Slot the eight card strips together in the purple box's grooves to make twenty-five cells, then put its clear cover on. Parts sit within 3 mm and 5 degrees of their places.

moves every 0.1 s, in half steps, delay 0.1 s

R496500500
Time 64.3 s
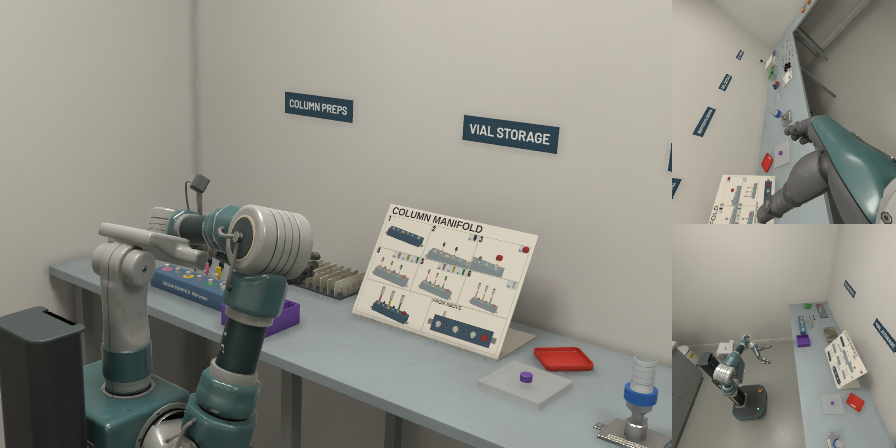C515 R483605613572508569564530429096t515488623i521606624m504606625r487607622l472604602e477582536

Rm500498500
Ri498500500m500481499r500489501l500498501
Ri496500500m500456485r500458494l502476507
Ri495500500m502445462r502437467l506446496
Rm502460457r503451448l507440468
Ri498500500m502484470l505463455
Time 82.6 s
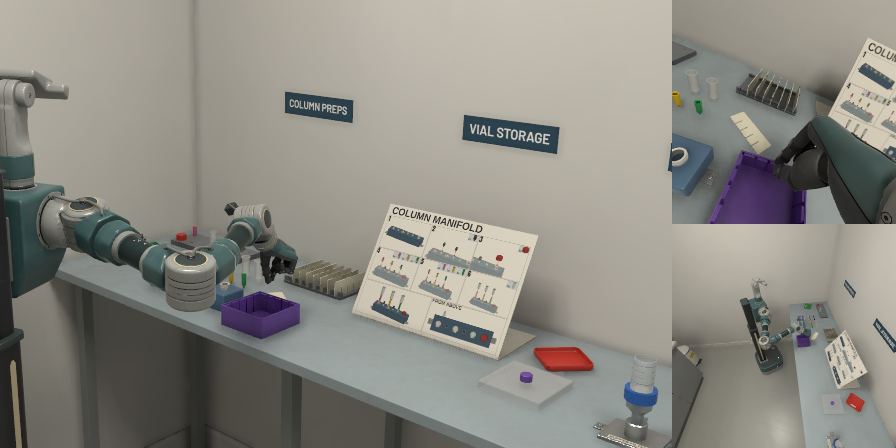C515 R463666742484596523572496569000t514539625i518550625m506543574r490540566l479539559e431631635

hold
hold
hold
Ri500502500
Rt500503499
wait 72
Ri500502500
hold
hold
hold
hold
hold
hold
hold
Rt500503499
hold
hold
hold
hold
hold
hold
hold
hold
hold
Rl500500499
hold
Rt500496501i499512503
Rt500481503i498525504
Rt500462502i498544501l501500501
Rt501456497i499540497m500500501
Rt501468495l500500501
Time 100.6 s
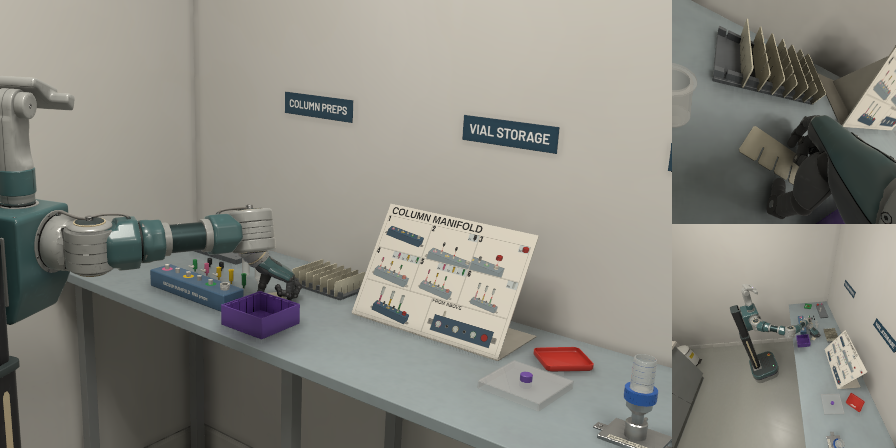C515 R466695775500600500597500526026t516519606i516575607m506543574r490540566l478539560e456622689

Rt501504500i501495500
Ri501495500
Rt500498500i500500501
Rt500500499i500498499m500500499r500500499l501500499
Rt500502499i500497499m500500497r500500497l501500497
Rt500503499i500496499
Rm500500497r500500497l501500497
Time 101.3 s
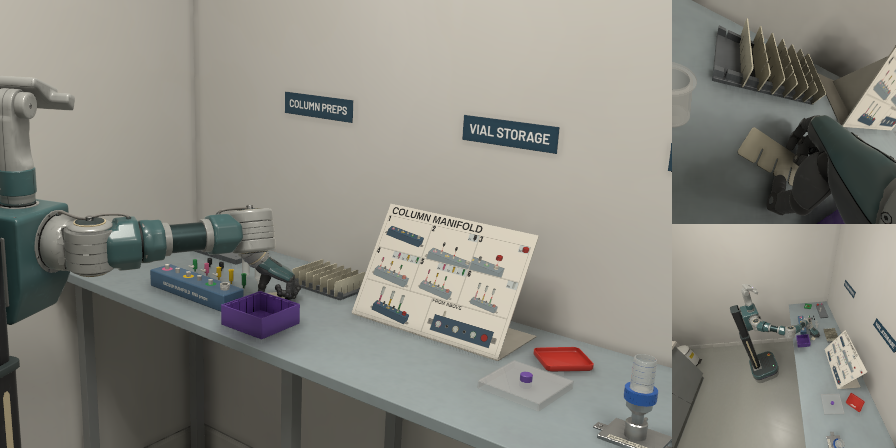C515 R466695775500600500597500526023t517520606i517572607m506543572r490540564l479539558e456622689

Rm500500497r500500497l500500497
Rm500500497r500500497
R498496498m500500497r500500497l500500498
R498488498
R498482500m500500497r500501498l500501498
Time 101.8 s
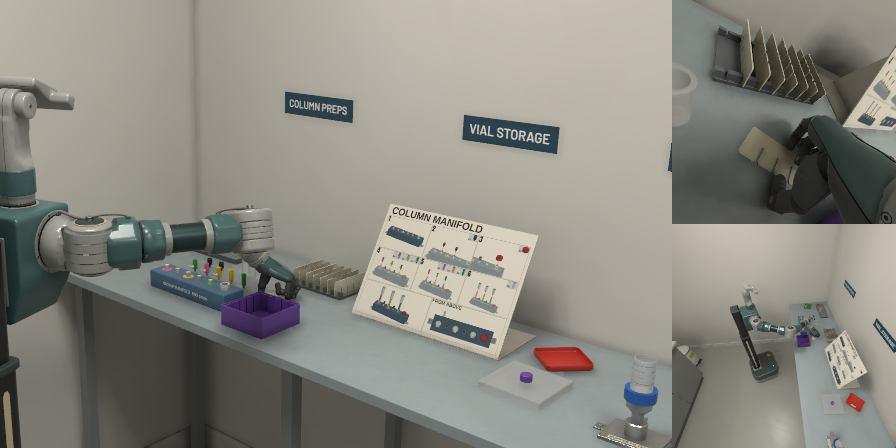C515 R466695774500600500597500526023t517520606i517573607m506544568r490540560l479539554e456621689

R498478500
R496476498
R496474498m500501499r499501499l500501499
R498478500
R498488500
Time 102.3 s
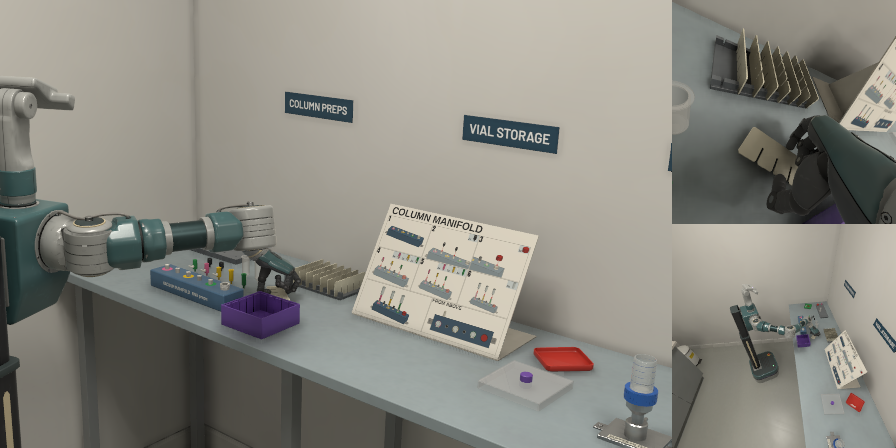C515 R466689774500600500597500526023t517521606i517573608m506544565r490542558l478541552e456619688

hold
hold
R498482498
R498460498
R499438494500498500500
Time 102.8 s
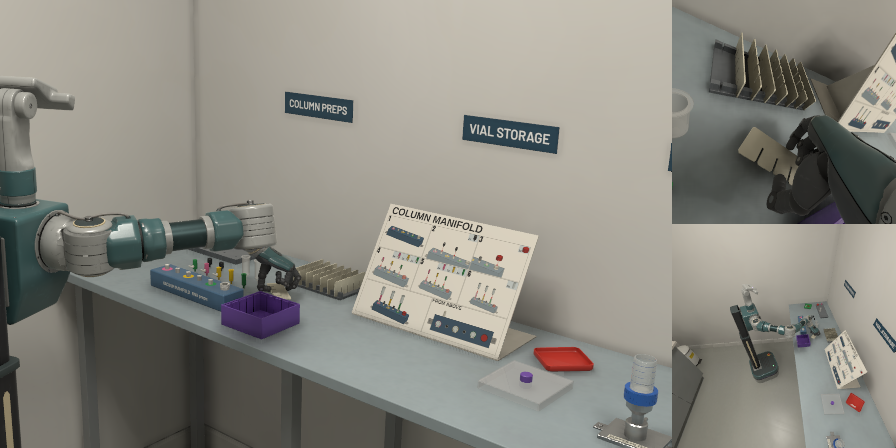C515 R466686774500600500597500526023t517521606i517573608m506544565r490542558l478541552e456617688

R499428486500496500500
R502450456500492500500
R507478428500488500500
R511496413500484500500
R511500413500482500500
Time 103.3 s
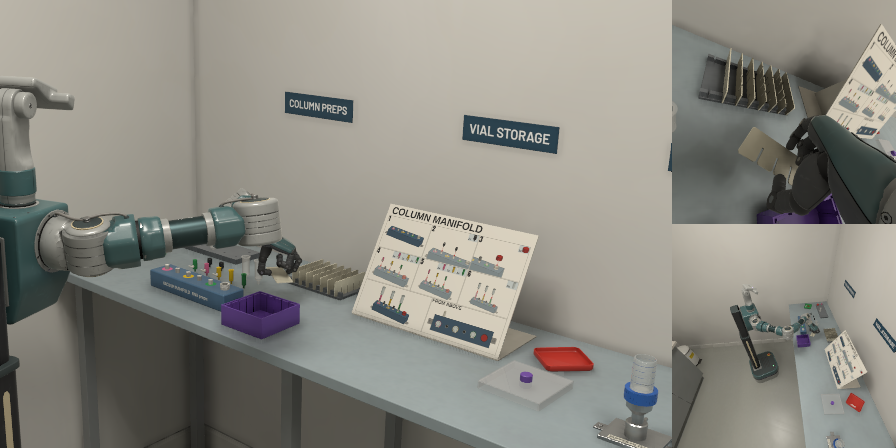C515 R468674761500600500594500534023t517521606i517573608m506544565r490542558l478541552e462614671

R509502414500484500500
R509502414500484500500
R509500412500484500500
R511500413498484500500
R511500413498484500500
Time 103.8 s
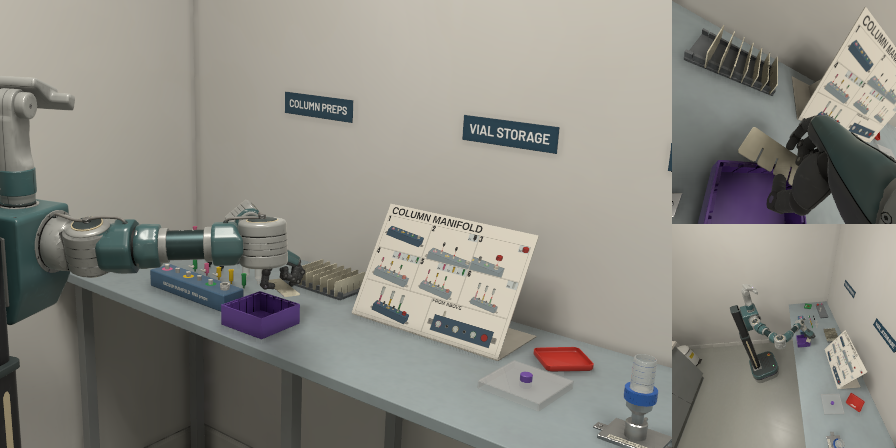C515 R471675740500600500588500547023t517521606i517573608m506544565r490542558l478541552e464618644

R511502413500484500500
R509502412500484500500
R509500412500482500500t499502500r500501499
R509500414500482500500
R511502415500484500500
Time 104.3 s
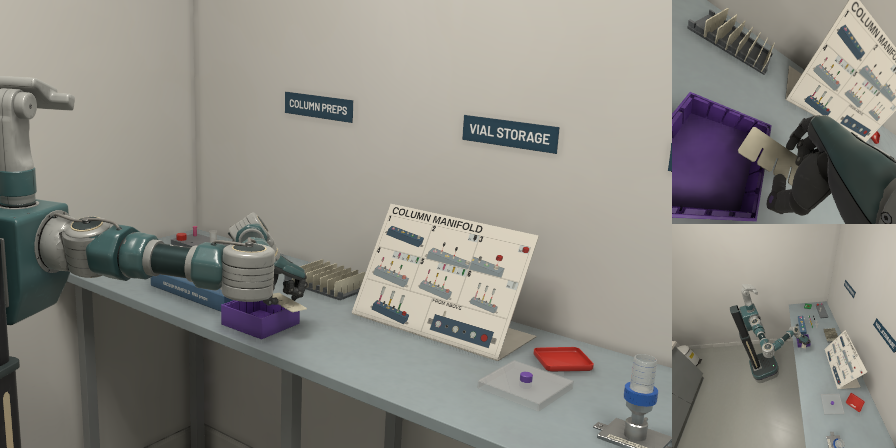C515 R474675716500600500579499561023t517520607i517572608m506544565r490542557l478541552e457624615

R509502412498484502500e447526410
R509500412498484502500
R509500412500484500500
R511506415500484500500
R507524430500486500500e445514446
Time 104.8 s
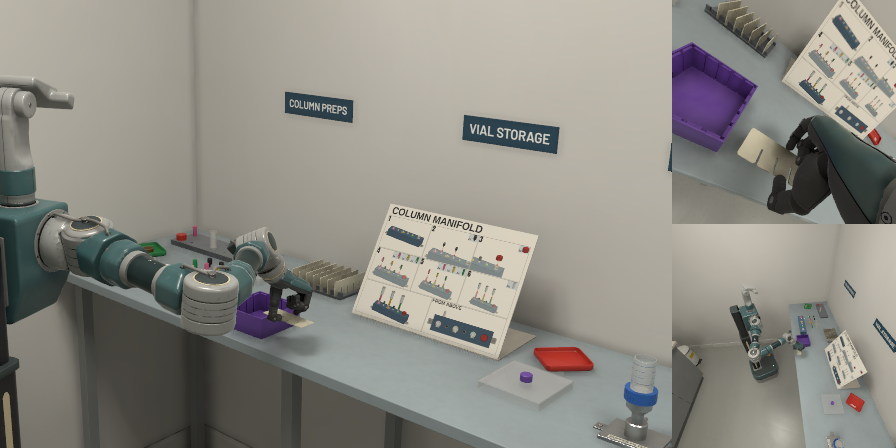C515 R477676693500600500569500572023t516520607i517572608m506544565r490543557l478541552e440629592

R505542450500490500500e459512464
R503546474e478504480
R501540492e494502495
R498524502
hold
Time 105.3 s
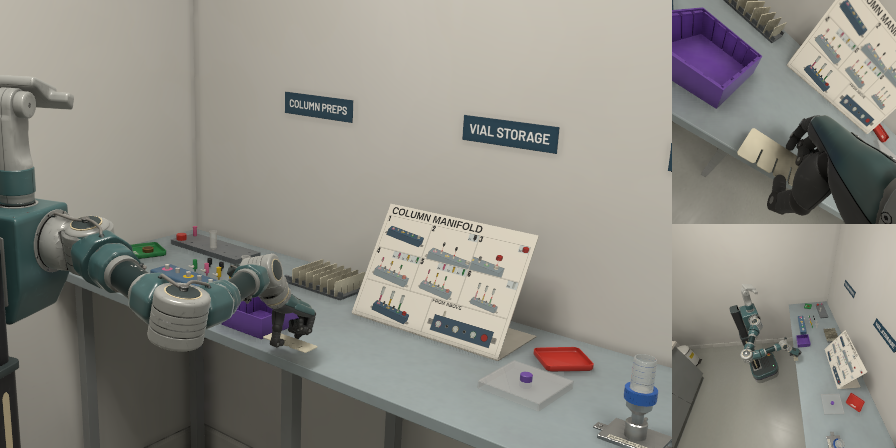C515 R478686684499600500565500576023t516520607i517572608m506544565r490543557l478541552e435631587

R498500502
hold
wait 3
R500500504
hold
hold
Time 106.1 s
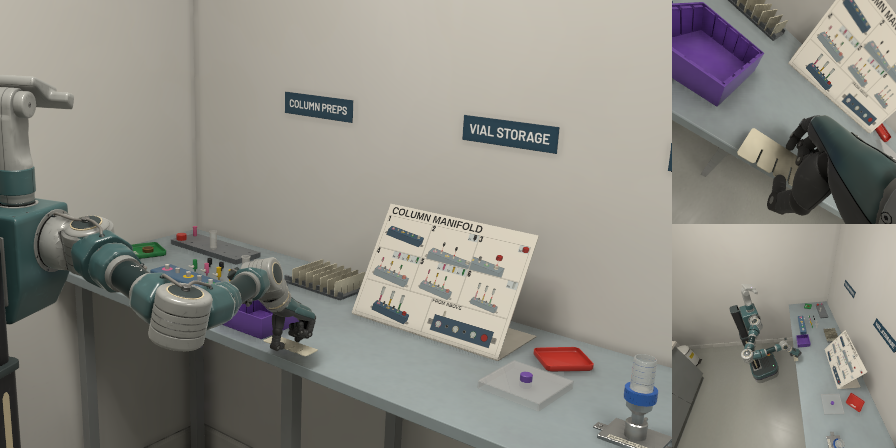C515 R478687684500600500565500576023t516520607i517572608m506544565r490543557l478541552e435631588

hold
R496510500
R496520500500500502500
R496526500
R496526500500500502500
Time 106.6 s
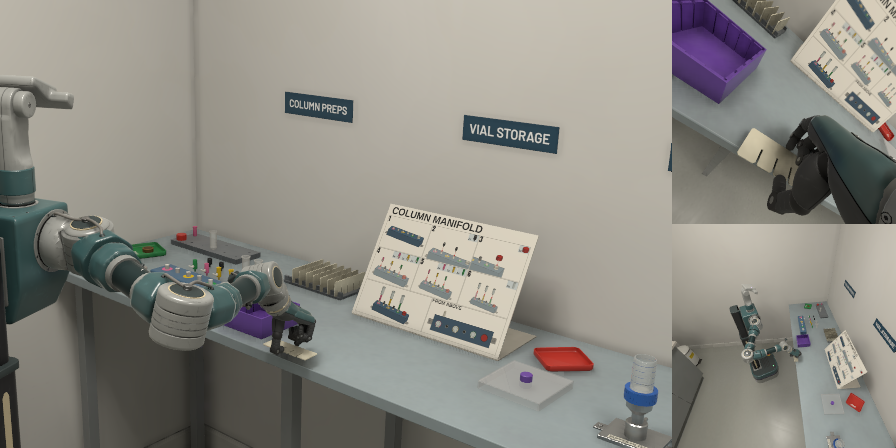C515 R477690684499600500565501576023t516520607i517572608m506544565r490543557l478541552e436630588

R496522500
R498516500
hold
hold
hold
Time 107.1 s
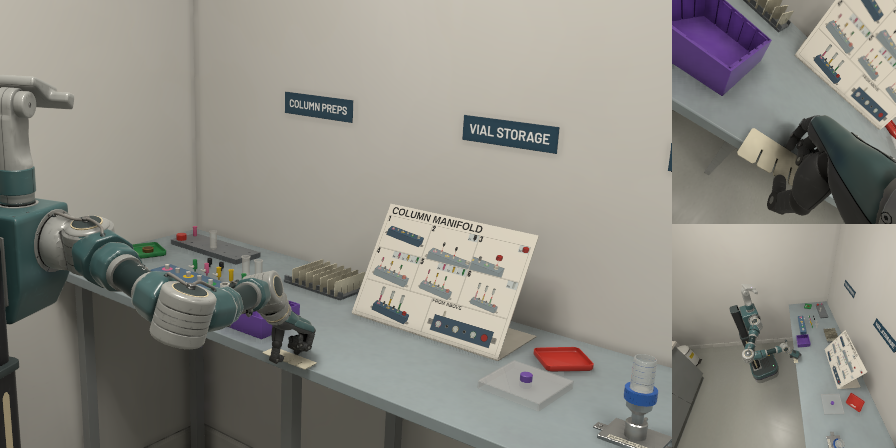C515 R477694684498600500565501576023t516520607i517572608m506544565r490543557l478541552e436630588

Rt500502499i501498499
R498500502t499500500i500499500
Rt500499500i500501500
Rt500498500i500502500
Rt500497500i499503500
Rt500496500i499505500m500499504r500498503l500499502
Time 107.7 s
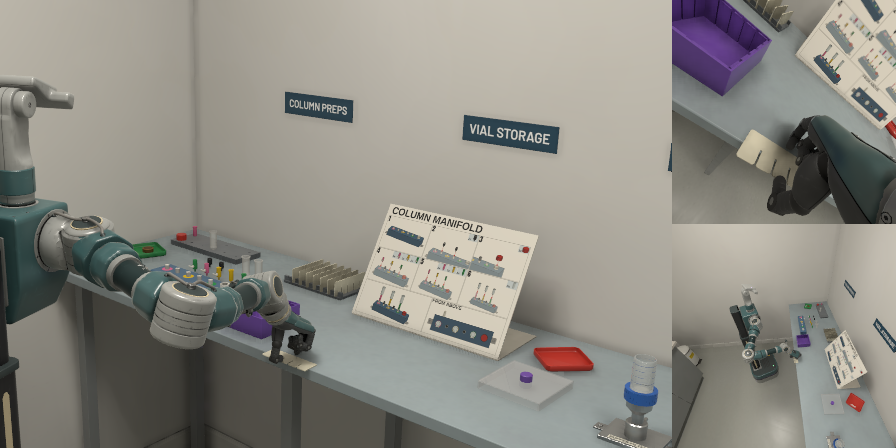C515 R477694684498600500565501576027t516518607i516575608m506544565r490542557l478541552e436630588

Rm500500506r500497504l501498505
Rm500500506r500499507
Rm500500505r500500505l500500503
Rl500500503
Rm500500502r500500502l500500502
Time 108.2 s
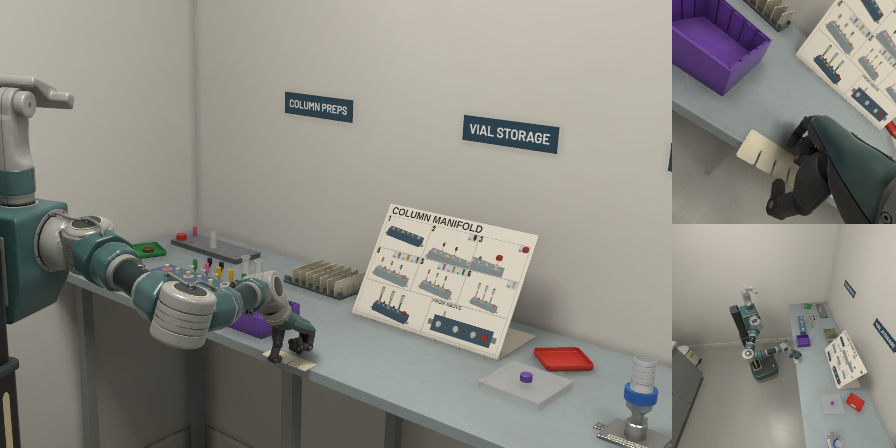C515 R477694684498600500565501576030t516515607i516578608m506544573r490540565l478539558e436630588

Rm500500501
R498496500l500500501e498508500
R498492500
R498484500
R498474502
R498462502l501500500
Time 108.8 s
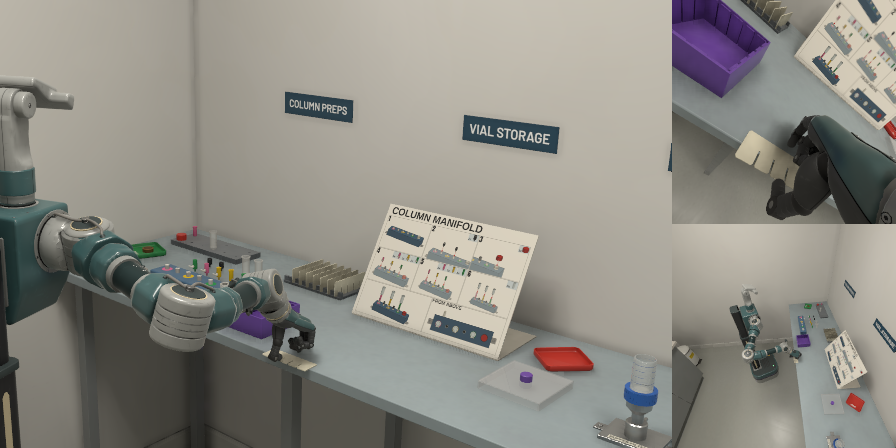C515 R477692684498600500565501576030t516515607i516578608m506544574r490540566l478539559e436631588

R498446500
R498436500e496502498
R498432502e498504498
R498440502e502500502
R498456502
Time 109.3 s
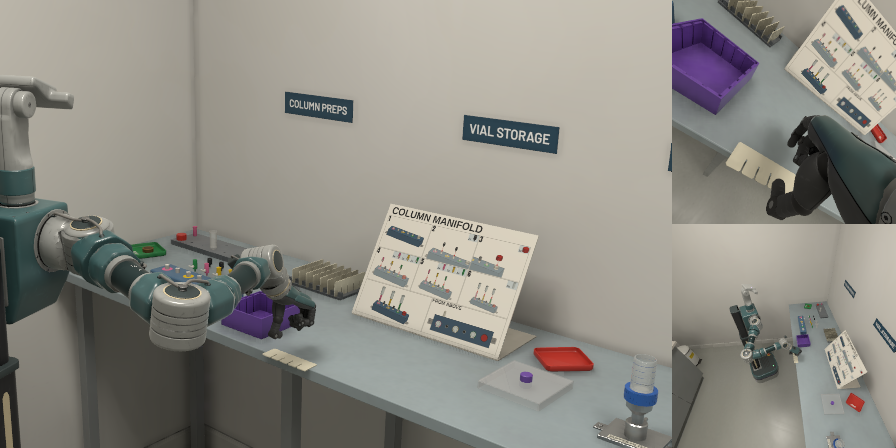C515 R477676684498600500565501576030t516515607i516578608m506544574r490540566l479539559e435630587

R498472502
hold
hold
hold
hold
hold
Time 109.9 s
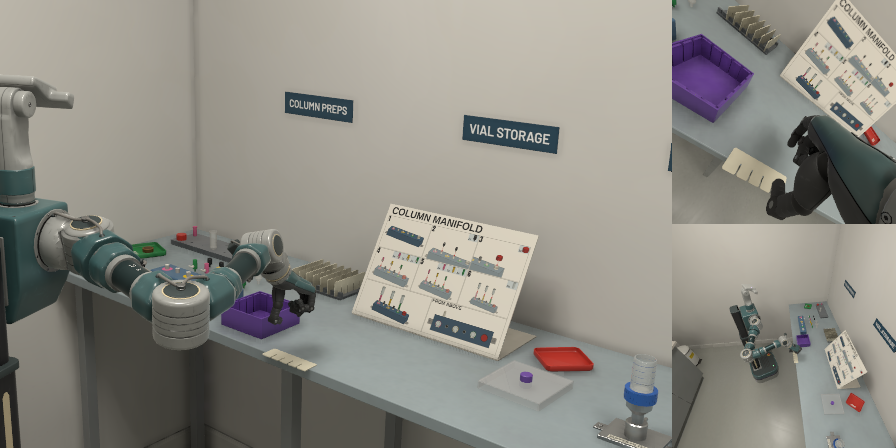C515 R477672684498600500565501576030t516515607i516578608m506544574r490540566l479539559e435630588

Rt500498504i499503506
Rt503492512i498512514
Rt500483515i499521515
Rt499477511i501522508
Rt499483504i502512502
Rt499490500i501505500
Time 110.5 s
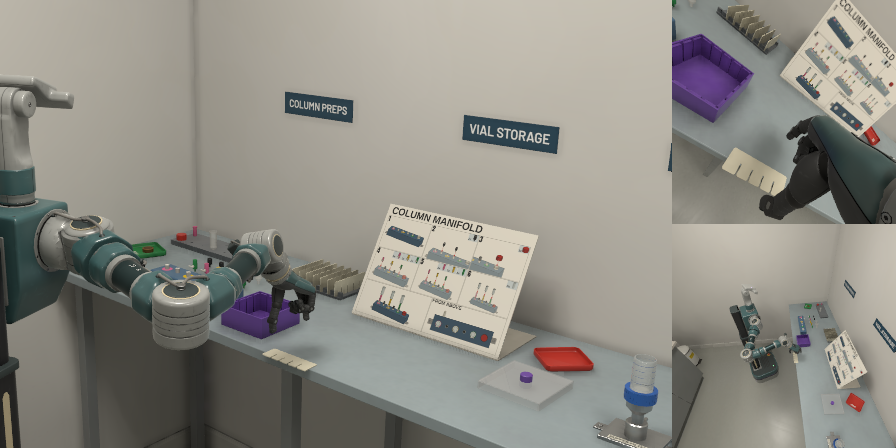C515 R477672684498600500565501576067t516492624i515605624m506544574r490540566l479539559e435630588

Rt499496499
hold
hold
B500501499
B499503493
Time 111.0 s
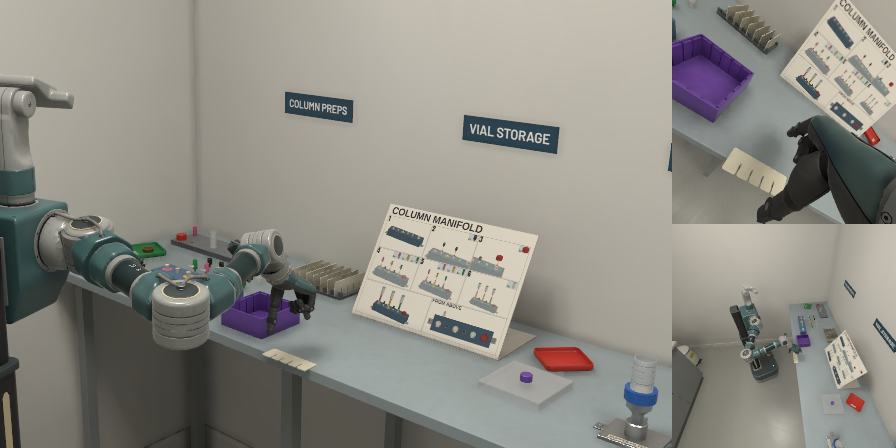C515 R477672684498600500565501576072t515488623i515606624m506544574r490540566l479539559e435630588

B498507483
B495512470
B493517457
B492522446
B491526438
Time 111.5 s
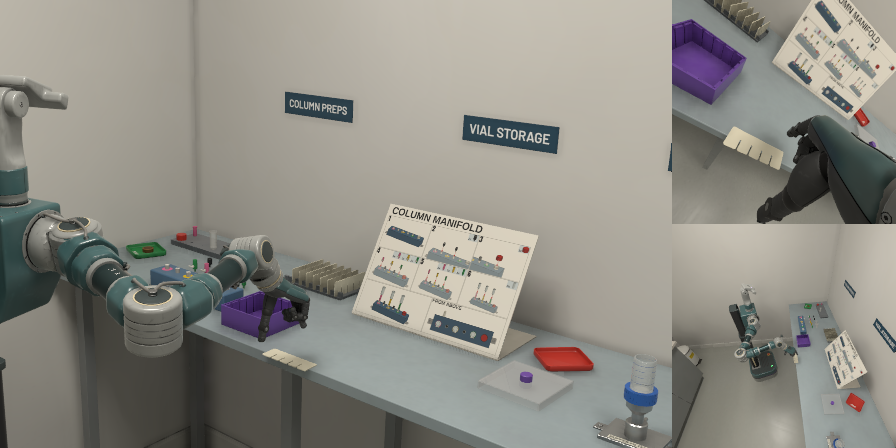C515 R473672666498600500574501567072t515488623i515606624m506544574r490540566l479539559e419630576

B490528432
B490530427
B490531424
B490531423
B490531425
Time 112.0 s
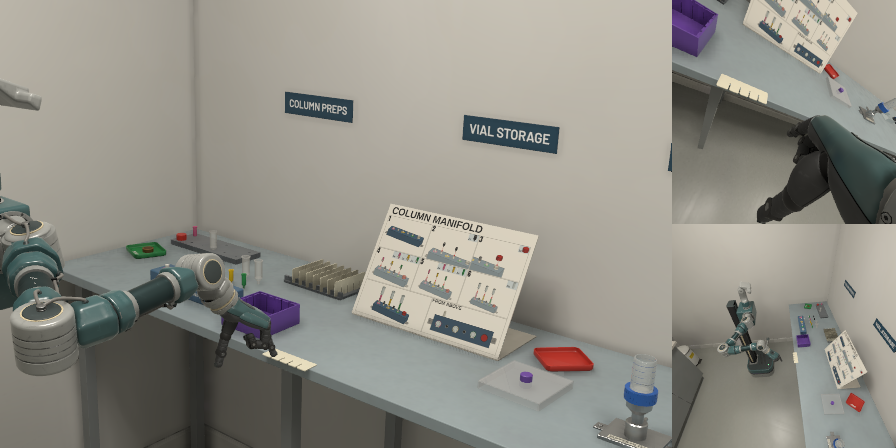C515 R451672626498600501591501542072t515488623i515606624m506544574r490540566l479539559e378630558

B490529429
B491527435
B492523442
B493519452
B495515463
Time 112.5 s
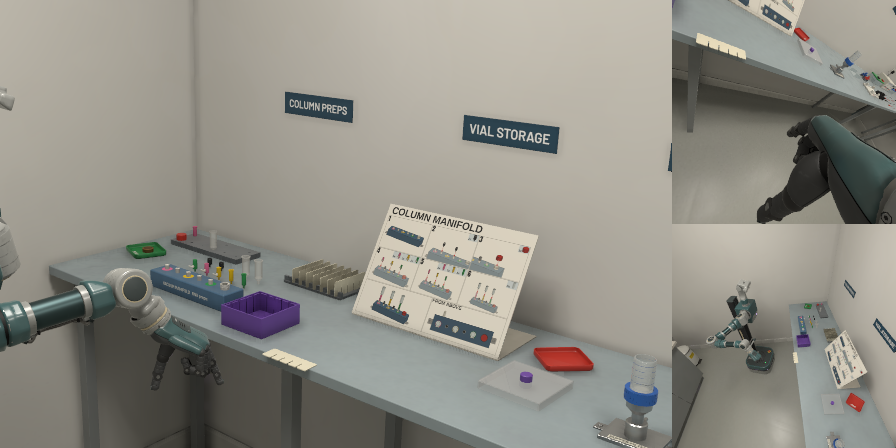C515 R431672604499600501597501522072t515488623i515606624m506544574r490540566l479539559e340630552

B496510475
B498505487
hold
hold
hold
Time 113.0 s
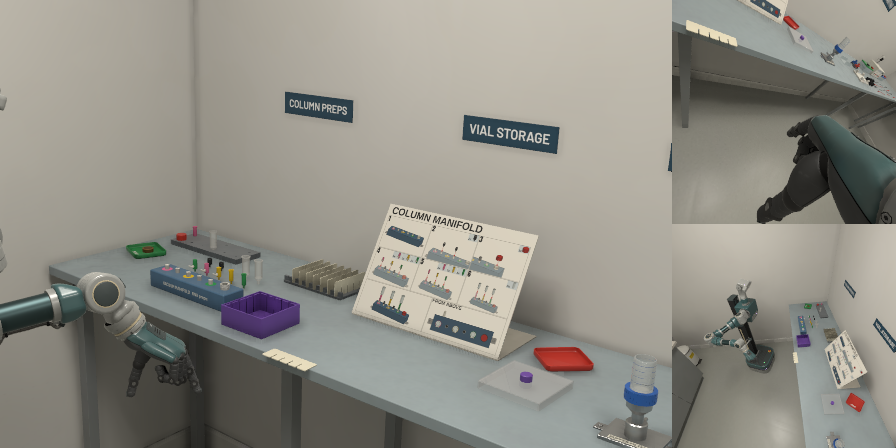C515 R426672599499600501598501517072t515488623i515606624m506544574r490540566l479539559e332630552

hold
hold
hold
hold
R503500508506506503500t500509502i500497501
R508500517514514505500t500514502i500492502
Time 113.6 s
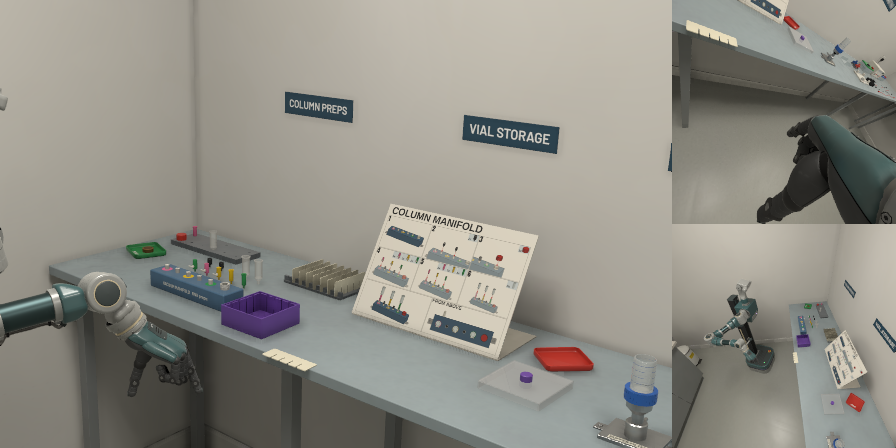C515 R426672600498600502599501517072t515488623i515606624m506544574r490540566l479539559e333630552

R515502528521524508500t500516501i500489501
R521504536529532511500t500512500i500487501
R524506541535538514500t500510500i500489500
R526506543539540516500t500512500i500488500e538506506
R525506547541542516500t500515500i500489500e534508505
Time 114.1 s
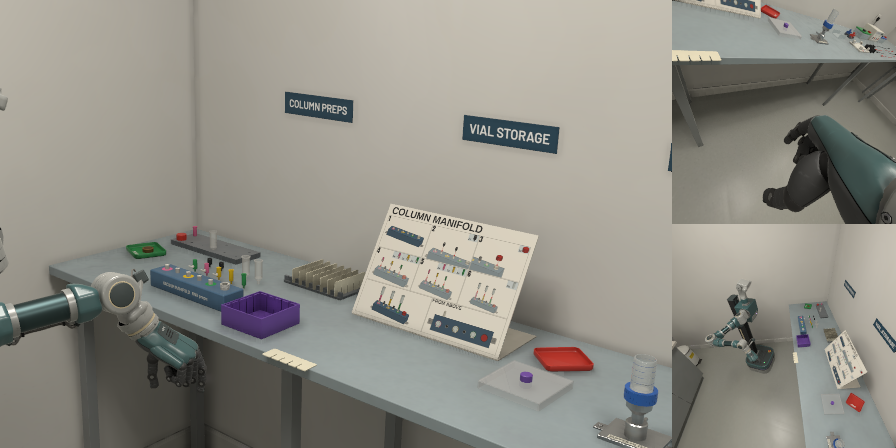C515 R431673609492596528599511491042t515509625i515588626m506544574r490540566l479539559e342630553

R525506547539542514500i500489500e530506505
R525506547539542514500t500509500i500488500
R524508547539542516500t500508500i500488500
R522508546541542516500t500509500i500488500
R522508546541542514500t500503499i500495499
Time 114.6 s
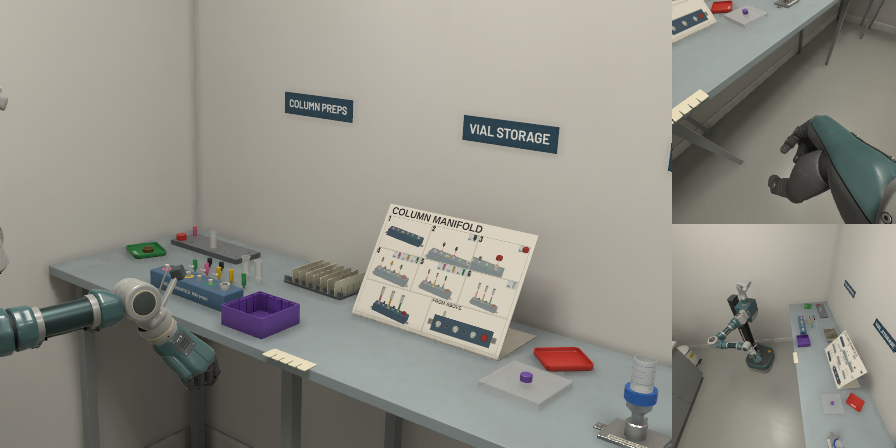C515 R438674623498577563586534462016t515526625i516569626m506544574r490540566l479539559e350630554

R522508546539542514500t500501500i500498500
R521508548539542516500i500498500
R521508548539542516500t500505499i500494499m500500499r500500499l500500499e529500509
R521508550539544516500t500502500i500498500m500500501r500500501l500500501
R519508550541544516500t500503499i500498499m500500501r500500501l500500501
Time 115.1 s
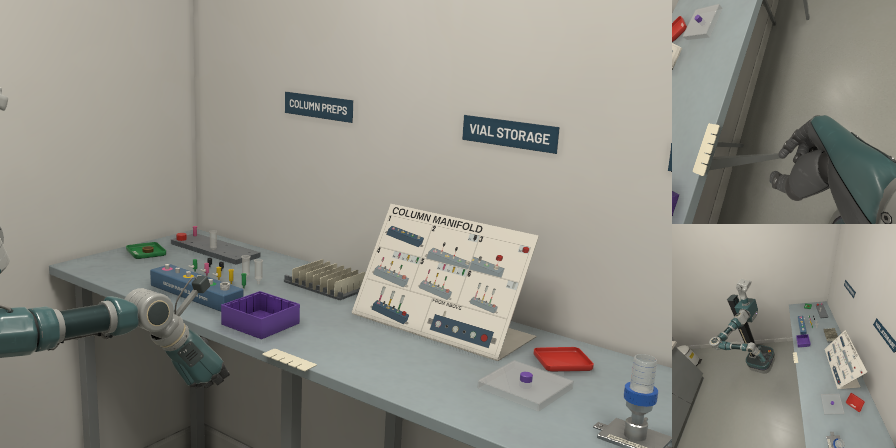C515 R446676636518551584561561450007t515531624i516561625m506544573r490540565l479539559e358628557

R519508550541542516500t500506499i500495499m500500498r500500498l500500498
R519508550539542514500t500501500i500499500m499500500r500500499l500500499
R519508552539542514500t500503499i500497499m500500499r500500499l500500499
R519508554541542516500t499497501i499504501m500500501r500500501l500500501
R519508554541544516500t500497501m500500501r500500501
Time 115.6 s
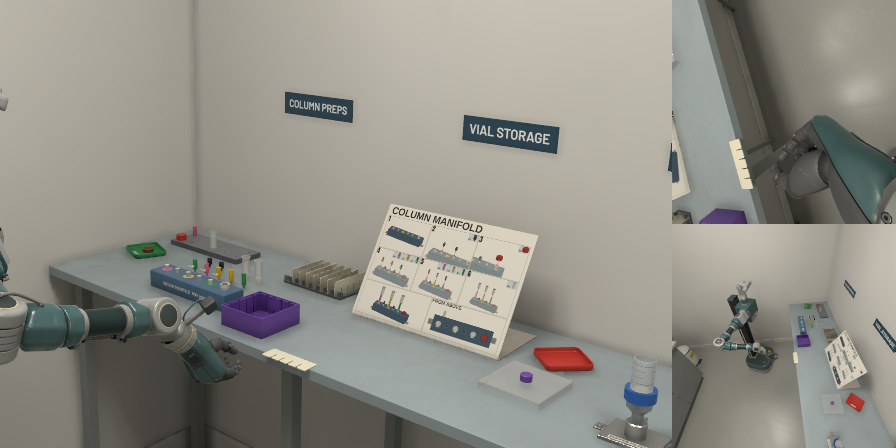C515 R453677650547523585532585459002t515534623i516558624m506544573r490540565l478539558e371624562

R519508554541544516500
R519510556541542516500i500501500
R520514558541542516500
R522520558539542516500
R525528555533534513500
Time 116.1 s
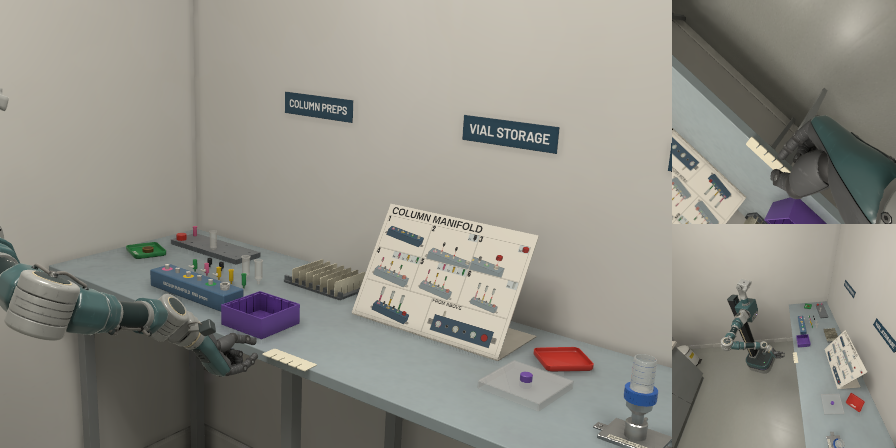C515 R460680664575504566508599486007t515531624i516562625m506544574r490540566l478539559e389620575

R523538549525524511500
R518544538514514505500
R513544529506506503500e504588517
R510540517e491586505
R511536511e491570507
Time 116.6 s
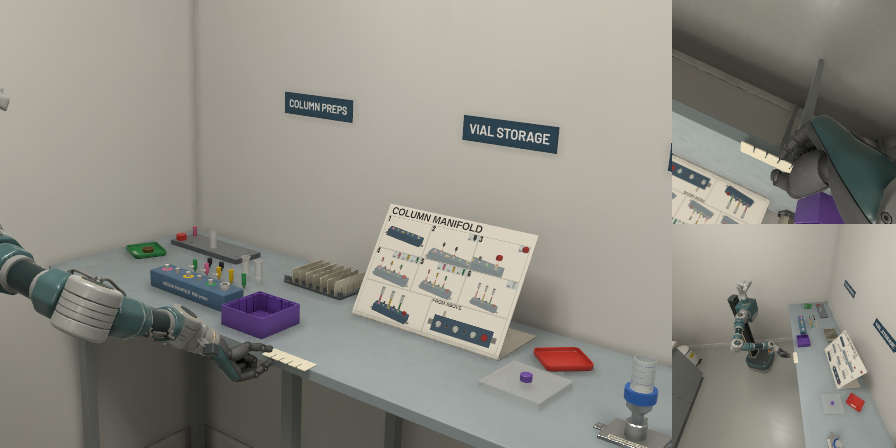C515 R467691675584499554500600501007t515531624i516562625m506544574r490540566l478539559e396634584

R505522507e495538506
R500506504
hold
hold
hold
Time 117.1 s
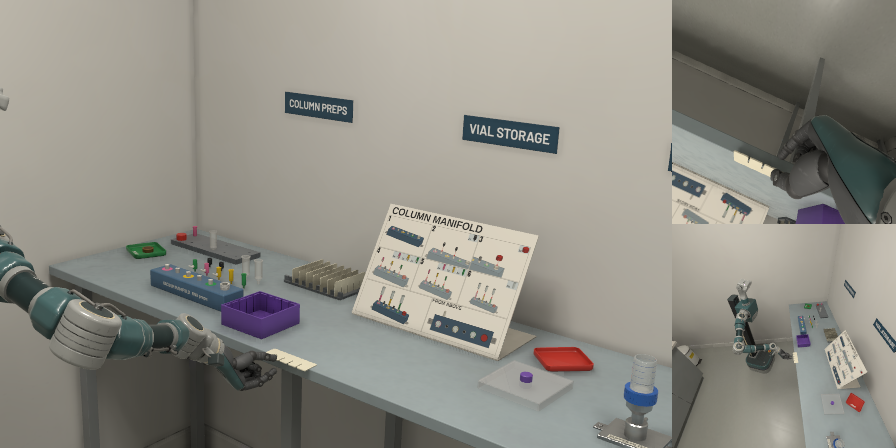C515 R468694676584499554500600501007t515531624i516562625m506544574r490540566l478539559e395639585

R498498500500502500500
R502498500
R514496503500504500500
R521494506
R519494512498502500500
R513496515
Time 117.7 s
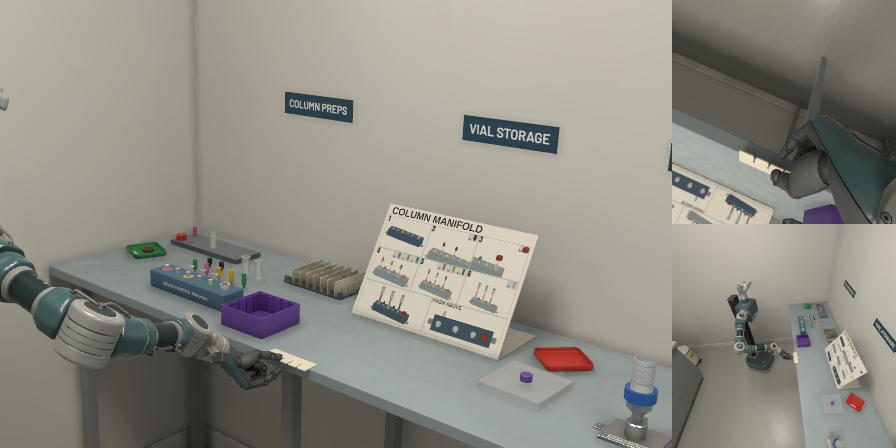C515 R472694677586500551500600500007t515531624i516562625m506544574r490540566l478539559e397639588

R508498517
R507498513
hold
hold
hold
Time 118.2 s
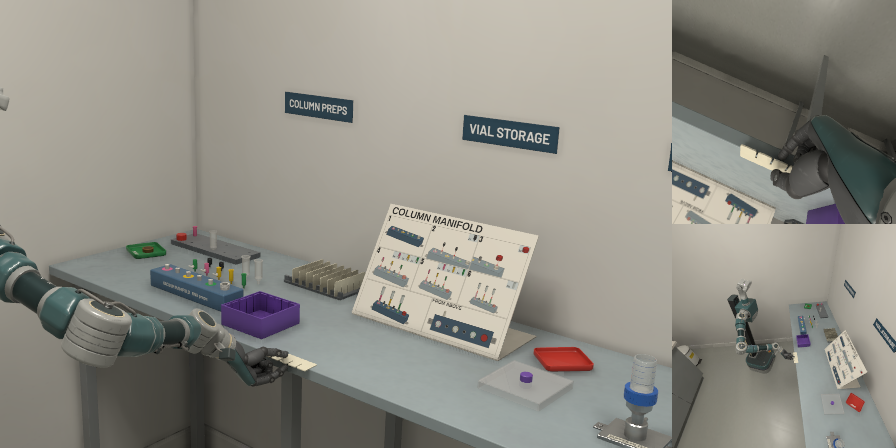C515 R474693680586500551500600500007t515531624i516562625m506544574r490540566l478539559e398640590

hold
hold
hold
R496498500
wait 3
Rt500506500i500496500
hold
Rt500506500i501496500
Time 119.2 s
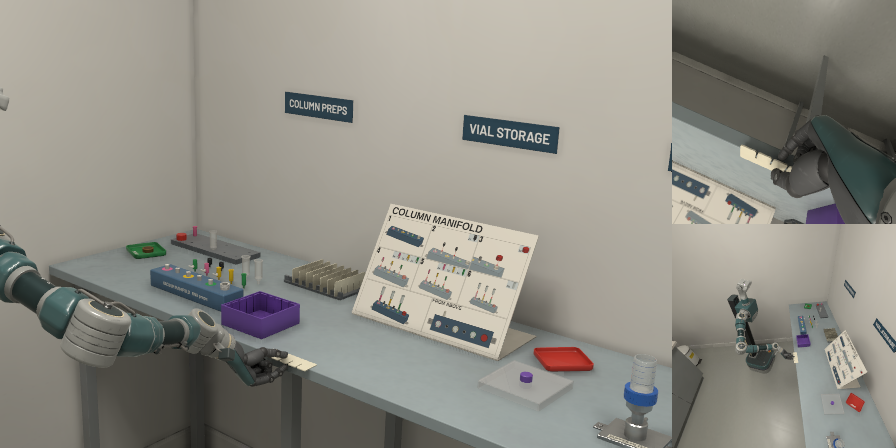C515 R474693680586500551500600500000t515536625i516559625m506544574r490540566l478539559e398640590

Rt500505500i501496500
Rt499505500i500496500
Rt500505500i500496500
Ri500495500
Rt500504499i500497499
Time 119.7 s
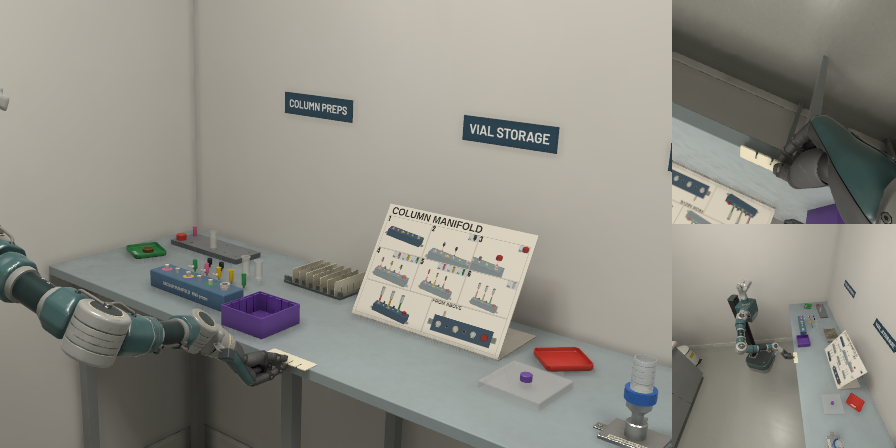C515 R474693680586500551500600500000t515541625i516555626m506544574r490540566l478539559e398640590

Rt500507497i501494497m500500497r500500498l501500498
Rr500500497
Rt500510497i501493497m500500497r500500497l501500497
Rm500500497r500500497
R498494500t501508499m500500497r500500497l500500498
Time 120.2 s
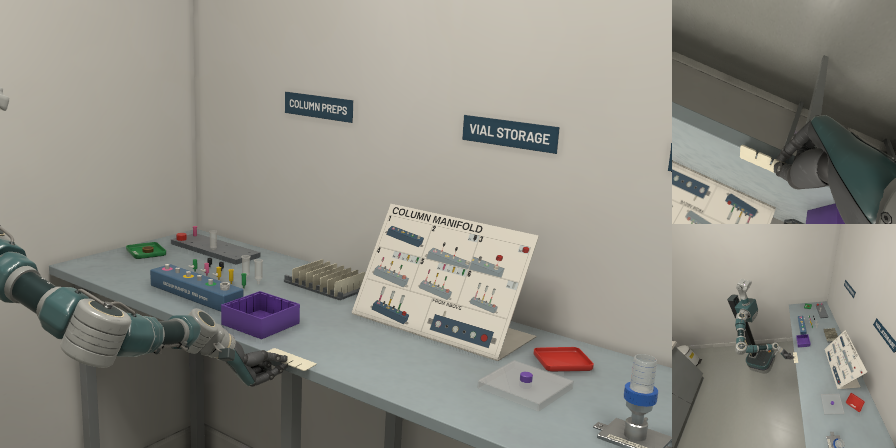C515 R474693680586500551500600500000t515542624i516555626m506544571r490540562l479539556e398640590

R498488500
R498480500m500500497r500501498l500501498
R498476502
R494468499
R488458499498496498500
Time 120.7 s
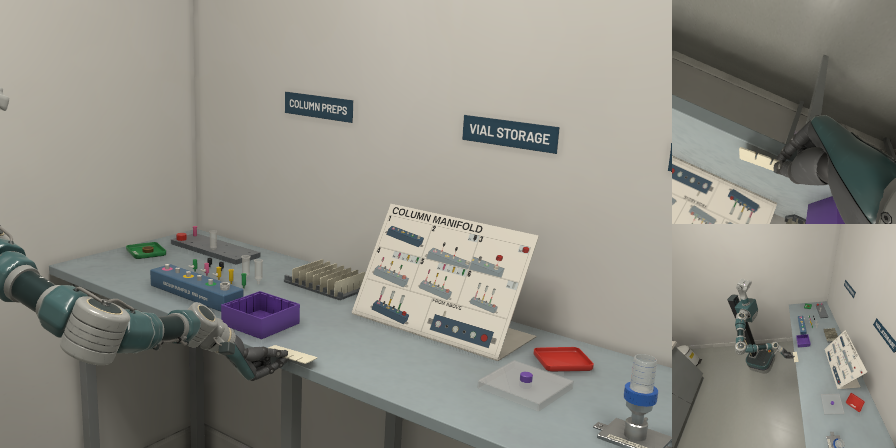C515 R474688680586500551500600500000t515543625i516555626m506544567r490541560l479540554e398638589

R486452497490488495500
R490452497479476488500
R494456497472468483500
R498462500468464481500
R500468498464462480500e495468487
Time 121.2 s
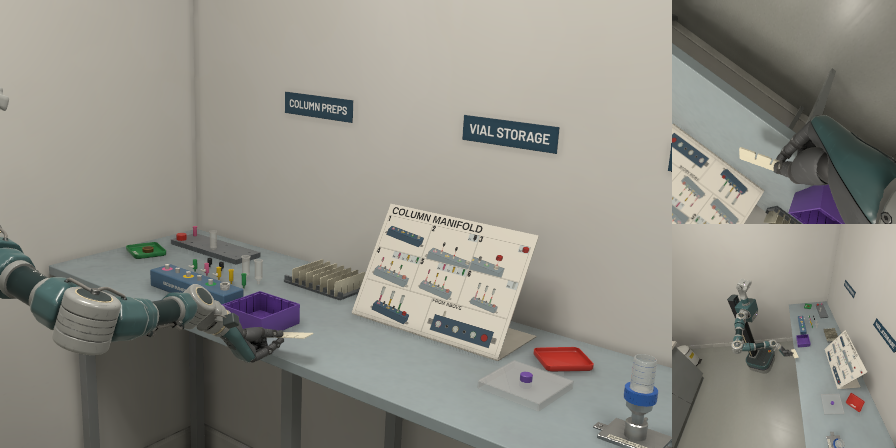C515 R471677679572503569513597482000t515543625i516555626m506544567r490541560l479540554e396631584

R502472498464460478500e497470492
R502472500464460478500
R502476502462462480500
R504476502462462480500
R504478502464462478500
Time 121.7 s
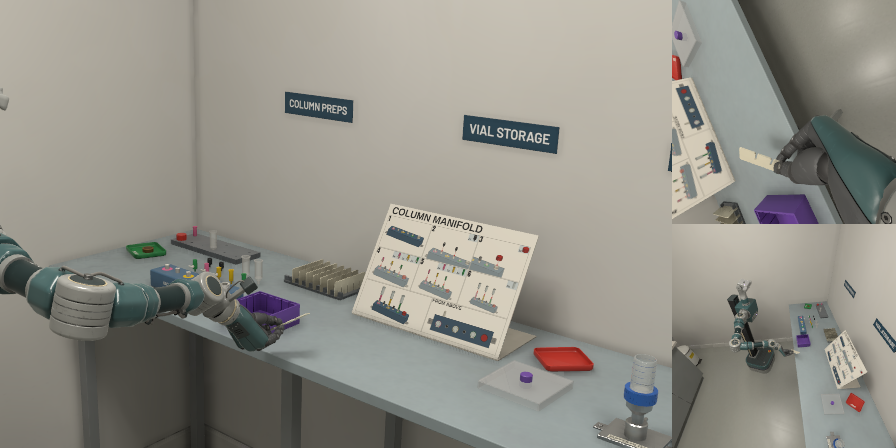C515 R472670680543522588544580459000t515543625i516555626m506544567r490541560l479540554e395624582

R504478502464460478500
R502478502462462478500
R504478504462462478500
R503480506462462480500
R503480506464462480500
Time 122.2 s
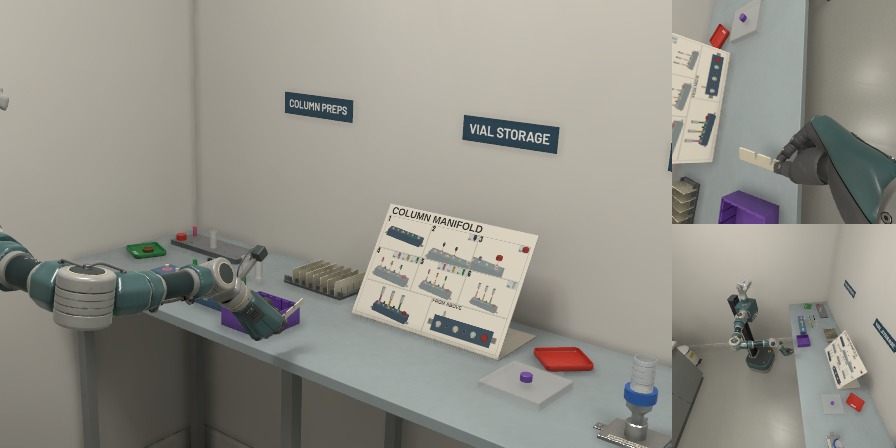C515 R472666680519544588570556456000t515543625i516555626m506544567r490541560l479540554e397621584

R501480506464460478500
R501480506464460478500
R501480508464462478500e512478519
R501480508462462478500e512476519
R501478508462462478500
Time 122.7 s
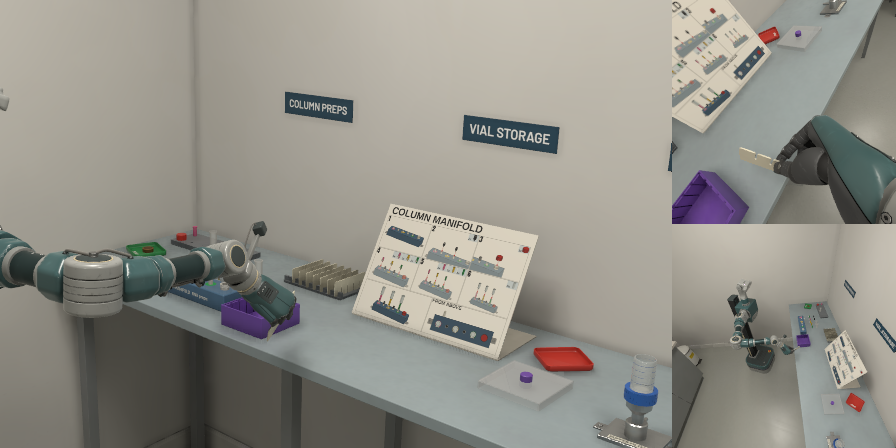C515 R473662682500572569593525474000t515543625i516555626m506544567r490541560l479540554e399616588

R501482508464462480500
R501482510464462480500
R499482510464464478500
R497482508468466481500
R497486506473472485500
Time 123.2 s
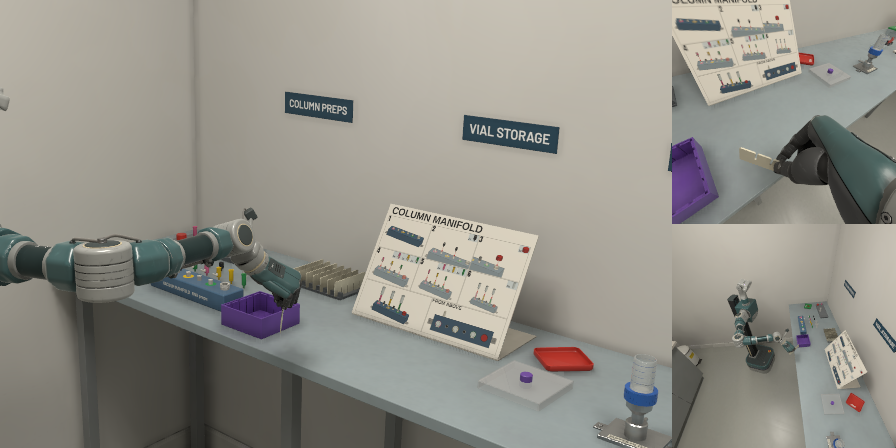C515 R474659683496590544600505500000t515543625i516555626m506544567r490541560l479540554e402612593

R499490506481480488500
R498494504489486493500
R496498502494494497500
R496498500
hold
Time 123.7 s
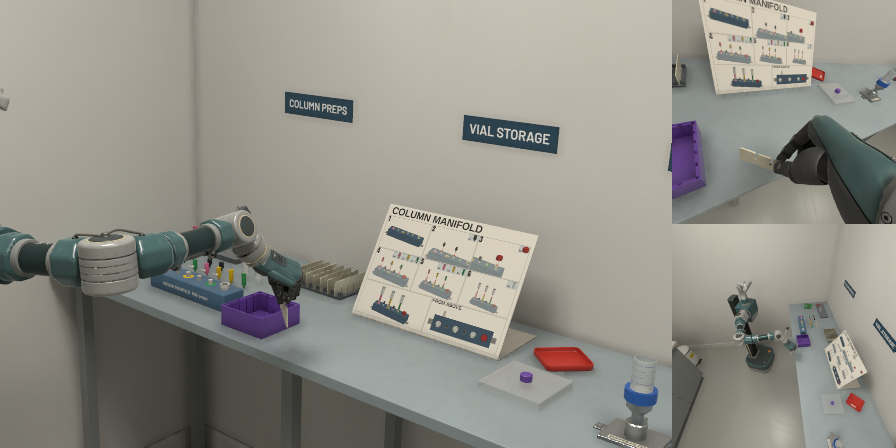C515 R474658683496594534599500511000t515543625i516555626m506544567r490541560l479540554e403611595

hold
R489498487
R481498470
R467498444498502498500
R455500423
R445500406498502498500
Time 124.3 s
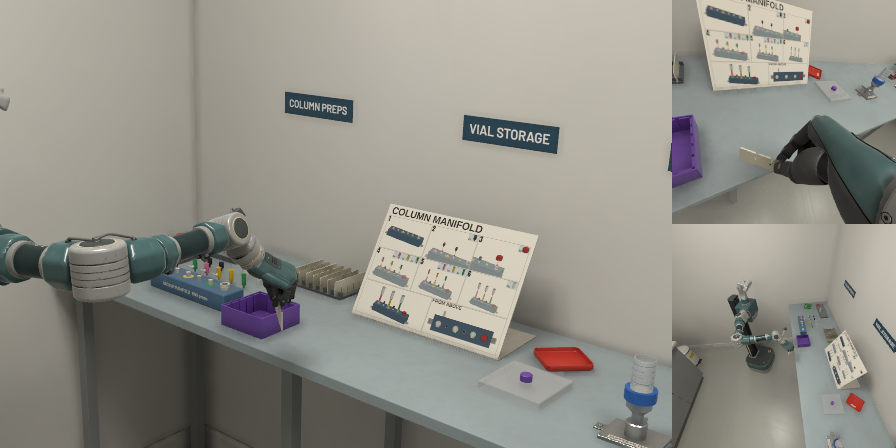C515 R469658674497594533600499510000t515543625i516555626m506544567r490541560l479540554e396613584

R440498396496504498500
R438498393
R438502393496502500500
R438502393496502500500
R438500393496502498500
